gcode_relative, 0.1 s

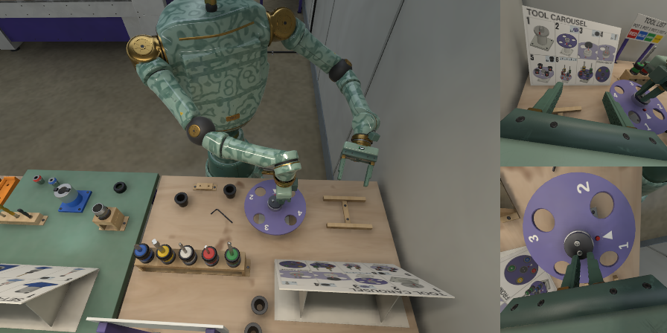R 530 39 153, 0 0 -100, -90 43 0, 15. L 596 267 228, 69 -61 -40, -66 -75 1, 75. Base. Camera 921 -215 971, -56 20 -81, 38 93 -3

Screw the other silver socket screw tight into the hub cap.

T1 G91 G1 X-1.9 Y-3.4 Z-0.2 A0.0 B0.0 C0.0 S13.5
